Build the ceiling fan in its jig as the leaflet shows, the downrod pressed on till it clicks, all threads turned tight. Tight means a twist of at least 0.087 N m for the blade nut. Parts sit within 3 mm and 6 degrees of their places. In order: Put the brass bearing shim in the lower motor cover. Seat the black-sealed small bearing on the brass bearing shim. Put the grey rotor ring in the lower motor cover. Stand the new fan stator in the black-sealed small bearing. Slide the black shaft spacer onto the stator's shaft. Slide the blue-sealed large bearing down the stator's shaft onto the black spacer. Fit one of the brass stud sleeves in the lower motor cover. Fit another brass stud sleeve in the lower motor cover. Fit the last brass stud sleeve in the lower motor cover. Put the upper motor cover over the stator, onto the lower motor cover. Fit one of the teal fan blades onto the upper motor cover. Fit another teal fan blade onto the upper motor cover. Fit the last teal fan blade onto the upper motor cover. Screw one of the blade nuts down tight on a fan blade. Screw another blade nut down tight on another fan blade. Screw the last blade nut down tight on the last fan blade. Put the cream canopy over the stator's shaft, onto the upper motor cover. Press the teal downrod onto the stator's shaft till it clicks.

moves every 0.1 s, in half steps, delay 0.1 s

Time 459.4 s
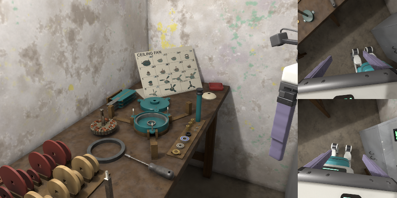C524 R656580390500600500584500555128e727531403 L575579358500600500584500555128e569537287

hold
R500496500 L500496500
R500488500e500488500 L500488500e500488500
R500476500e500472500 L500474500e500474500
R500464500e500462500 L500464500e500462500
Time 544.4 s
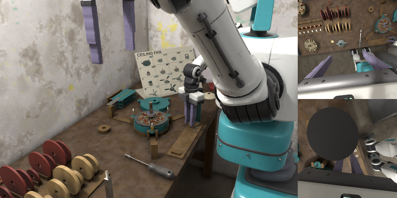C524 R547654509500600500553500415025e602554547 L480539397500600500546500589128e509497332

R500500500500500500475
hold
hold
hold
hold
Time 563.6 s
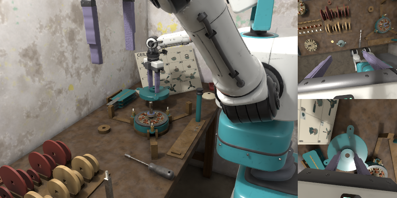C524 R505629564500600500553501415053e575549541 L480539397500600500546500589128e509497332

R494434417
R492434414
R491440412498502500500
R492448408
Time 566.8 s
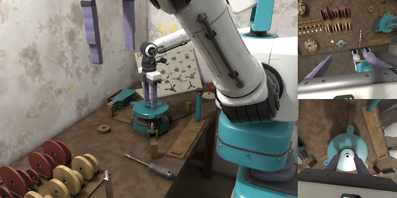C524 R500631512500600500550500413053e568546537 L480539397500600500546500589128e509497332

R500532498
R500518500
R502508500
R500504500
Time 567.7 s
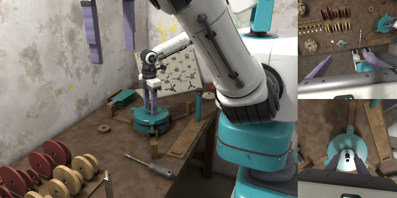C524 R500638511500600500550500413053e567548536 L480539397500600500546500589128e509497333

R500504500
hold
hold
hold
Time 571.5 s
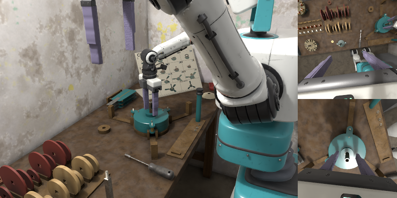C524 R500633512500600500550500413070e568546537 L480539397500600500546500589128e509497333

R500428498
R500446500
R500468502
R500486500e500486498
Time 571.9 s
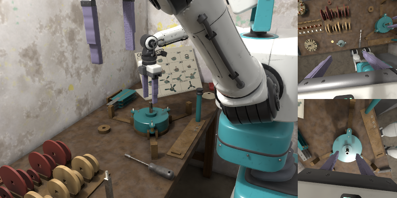C524 R500620512500600500550500413070e570541537 L480539397500600500546500589128e509497333

hold
hold
hold
B501500501
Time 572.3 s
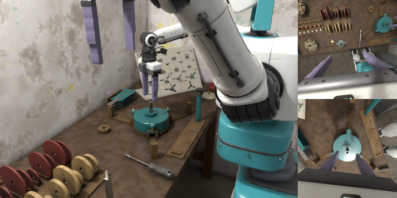C524 R500619511500600500550500413070e570540537 L480539397500600500546500589128e509497332

B505500511
B512500528
B519501542
R496502499 L497502497 B520501545
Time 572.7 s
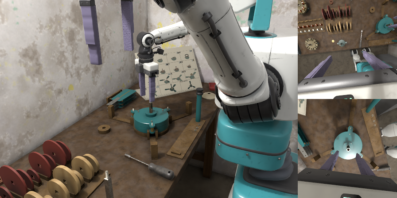C524 R491618508500600500555500416070e556540537 L478539392500600500541500591128e511497328

B516501535
B507500517
L503498503 B501500508
B498500515
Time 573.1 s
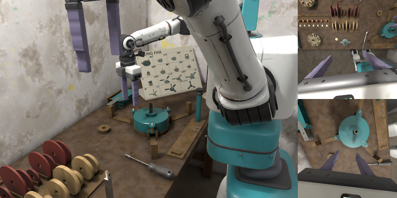C524 R477619501500600500562500422070e542540536 L475539385500600500533500594128e513497325

L500500500 B498500529
B498500542
B498500552
R500500498 B498500560
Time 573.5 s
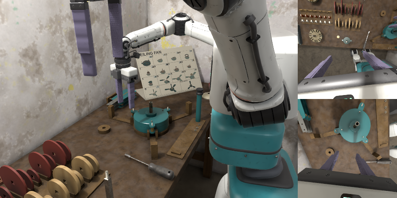C524 R470619490500600500570500428070e529540530 L479539374500600500523500597128e525497317

L500500498 B498500567
B498499572
B498499573
R500500500 L502498500 B497500573
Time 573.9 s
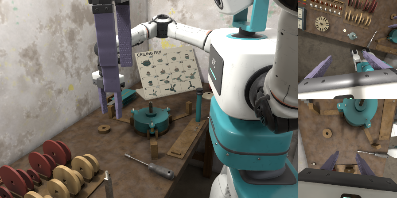C524 R458619464500600500583500445070e506540516 L491539353500600500502500600128e549497307

B497500570
B498500565
B498500558
B498500549
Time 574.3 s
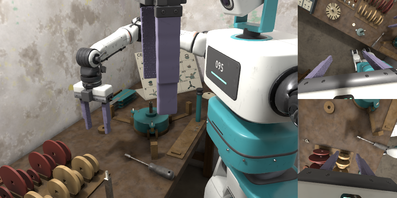C524 R451619436500600500593500464070e488540498 L507539335500600500481500598128e573497302

L500500502 B499500538
R500498502 B499500527
R499500504 B500500514
L498500502
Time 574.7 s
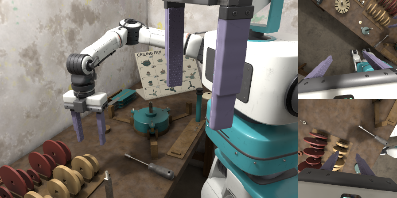C524 R450619422500600500596500474070e481540489 L517539327500600500470500596128e583497302

hold
hold
hold
R500500500
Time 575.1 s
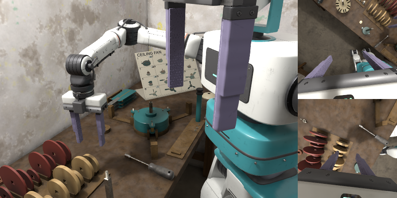C524 R450619423500600500596500474070e481540490 L516539327500600500470500596128e582497302

hold
hold
R500502516
R500504539502502500469
R497508571502504498500
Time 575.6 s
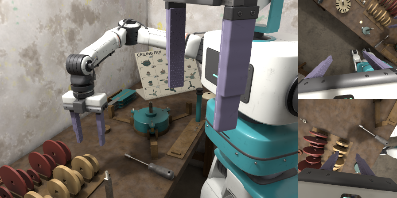C524 R450619425500600500596500474070e482540493 L516539327500600500470500596128e582497302

R497510598504504499500
R497512616504506499500
R497514624505506497500
R497514624507506497500e546508572
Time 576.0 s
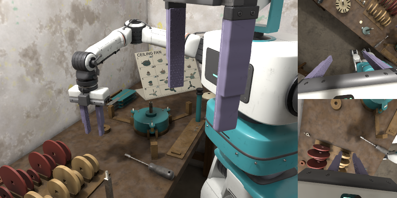C524 R449622448501600503595500470039e490543510 L516539327500600500470500596128e582497302

R497514624507506497500e545510563
R497514624507506497500e548514560
R497514626506508499500e551516556
R497514624506508499500e547516547
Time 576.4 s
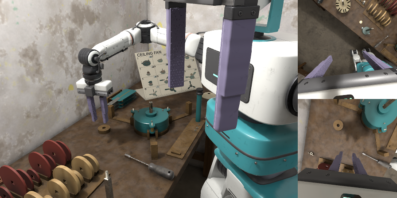C524 R448625476503600507594500465039e502546524 L516539327500600500470500596128e582497302

R497514624507506497500
R495514624507506497500
R495514624507506497500
R497514624505506497500
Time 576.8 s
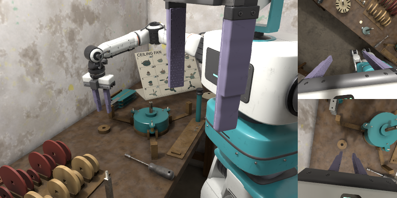C524 R448628507505599511592500460039e511550532 L516539327500600500470500596128e582497302

R497514624504506499500
R495514624506506499500
R495514624507506497500
R498514622507506497500
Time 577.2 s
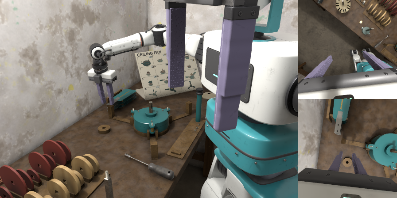C524 R447631532507599513590499456039e515552535 L516539327500600500470500596128e582497302

R498516620506506499500
R497520608506506499500e484500488
R498526585e477500485
R497526553504502501500
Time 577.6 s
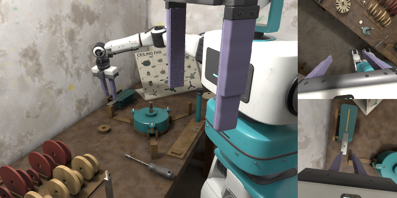C524 R447635557510598516588499452039e512553533 L516539327500600500470500596128e582496302

R498522526
R498512508
R500504502
hold
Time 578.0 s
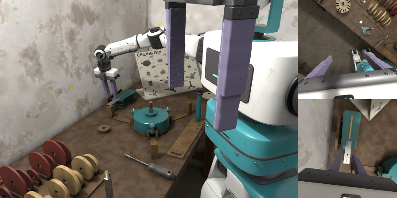C524 R447639563510598517587500451039e511554532 L516539327500600500470500596128e582497302

hold
R498508498500498500500
R499516496
R501526496500498500500
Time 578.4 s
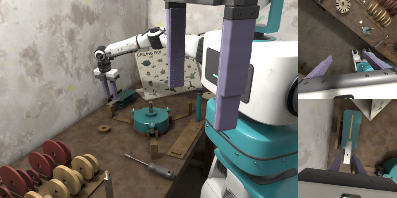C524 R447641562509598517588500452039e510554532 L516539327500600500470500596128e582497302

R500534498500496500500
R500530500
R502520500
R502508502
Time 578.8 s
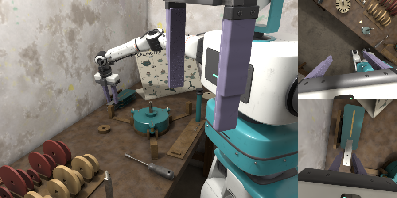C524 R447647562509598517589500454039e509556531 L516539327500600500470500596128e582497302

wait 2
R500500500500500500473
hold
R500500500
hold
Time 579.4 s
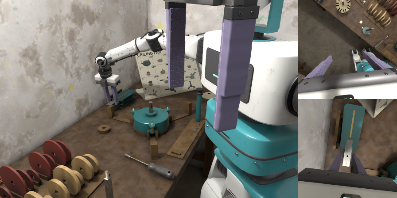C524 R447647562509598517589500454029e509556531 L516539327500600500470500596128e582497302

hold
hold
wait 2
R503490497500504500500
R506476491500510500500
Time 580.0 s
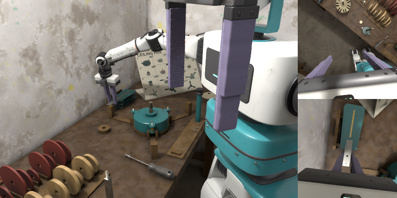C524 R448647562509598517588500453027e510556531 L516539327500600500470500596128e582497302

R517456479500522500500
R528442465500534500500
R537434453500546500500
R543432444500554498500
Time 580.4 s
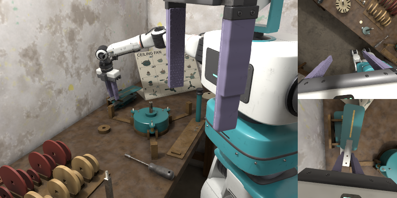C524 R453635555512598514573501432027e518553536 L516539327500600500470500596128e582497302

R546432439500558498500
R544432438498560498500
R544432440498558498500
R546432439498558498500
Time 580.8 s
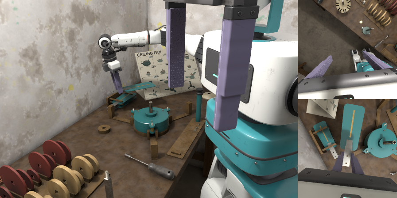C524 R463620541518598507536501407027e526554540 L516539327500600500470500596128e582497302

R544432438498558498500
R542436440498558498500
R538450447498550498500
R532466456498542498500
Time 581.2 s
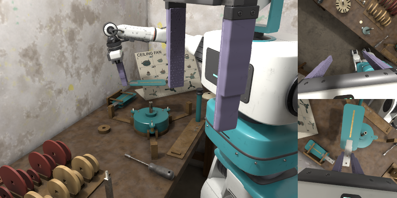C524 R472606529518598499494501400027e531556542 L516539327500600500470500596128e582497302

R528478457498538498500
R532496450498544498500
R539518443498554498500
R542534440498558498500
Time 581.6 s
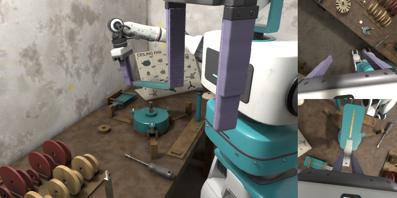C524 R479605518517598493459500409027e537558544 L516539327500600500470500596128e582497302

R542544440498558498500
R540548439498558500500
R540550439496560499500
R540550439496560499500e547520502
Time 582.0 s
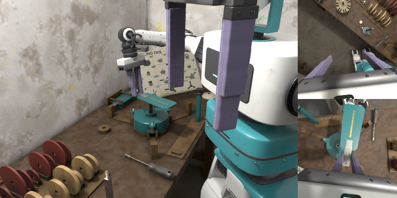C524 R488616504512598486423500436027e547562545 L516539327500600500470500596128e582497302

R540550439498558498500e543520501
R540548439498558498500e541514501
R539548443498556500500e539510498
R533550452498548500500
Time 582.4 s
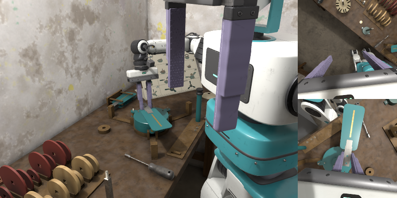C524 R497627491504598482403500476027e556565545 L516539327500600500470500596128e582497302

R525550460496538499500
R516540475496524499500
R508528490498512500500
R503514497
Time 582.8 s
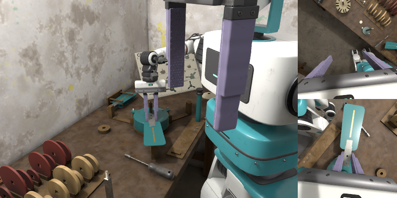C524 R501636485501598480400500496027e559565545 L516539327500600500470500596128e582497302

R500504500
hold
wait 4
R498498500
hold
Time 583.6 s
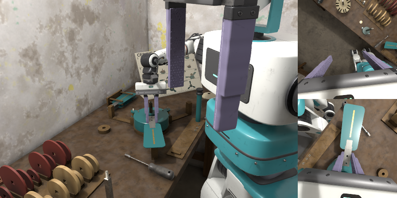C524 R501636485501598480400500496027e559565545 L516539327500600500470500596128e582497302

hold
R500502500
R500504502
R502510502
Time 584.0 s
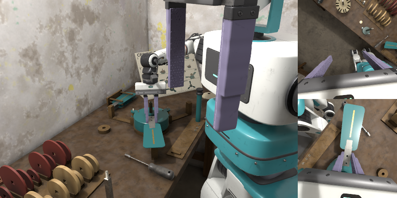C524 R501637486501598480400500496027e559565545 L516539327500600500470500596128e582497302

R502516502
R500514502
R500510500e498506498
hold
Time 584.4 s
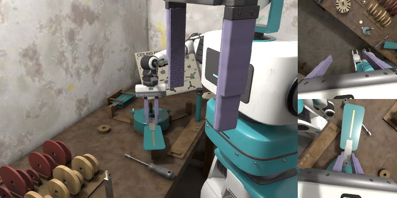C524 R501639486501598480400500496027e559565545 L517539327500600500470500596128e582496302

hold
hold
hold
R498504500
R498508500
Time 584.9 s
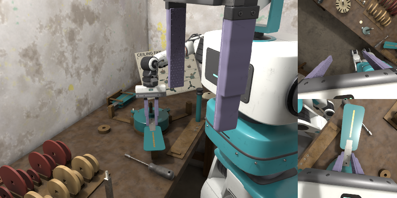C524 R501640486501598480400500496027e559565545 L516539327500600500470500596128e582497302

R498510500
R498514500
hold
hold
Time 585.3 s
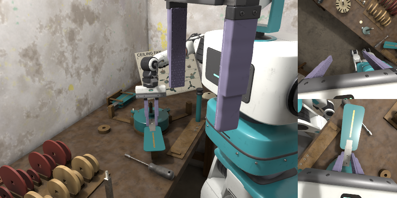C524 R501641486501598481400500496027e559565545 L517539327500600500470500596128e582496302

R498510500
R498504500
R498500500
R498494500
hold
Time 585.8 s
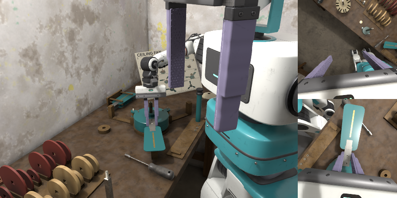C524 R501641486501598480400500496027e559565545 L516539327500600500470500596128e582497302

hold
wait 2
R500500500
R500506500
R500510500
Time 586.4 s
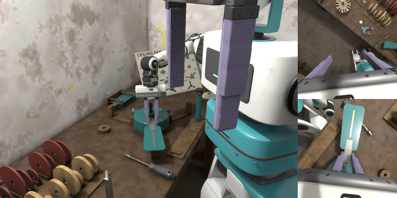C524 R501640486501598480400500496027e559565545 L516539327500600500470500596128e582497302

R500510500
R500514500
hold
hold
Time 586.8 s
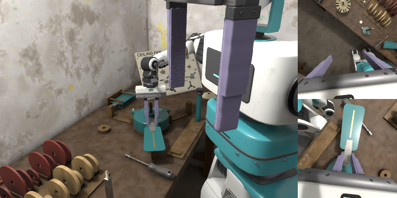C524 R501641486501598481400500496027e559564545 L517539327500600500470500596128e582496302

R500510500
R500504500
R500500500
R500494500
hold
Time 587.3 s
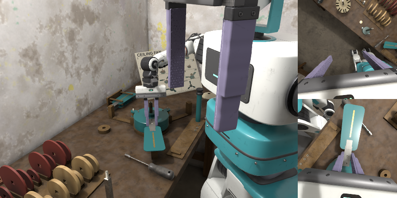C524 R501640486501598480400500496027e559564545 L516539327500600500470500596128e582497302

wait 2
R500500498
hold
R502504498
R502510498498498500500e500506498
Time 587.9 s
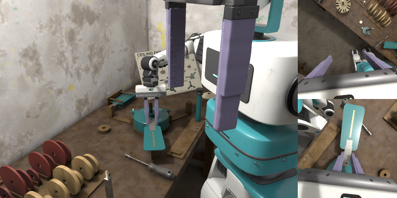C524 R501640486501598480400500496027e559564545 L516539327500600500470500596128e582497302

R500512498
R500510498
R500506498500500500500
hold
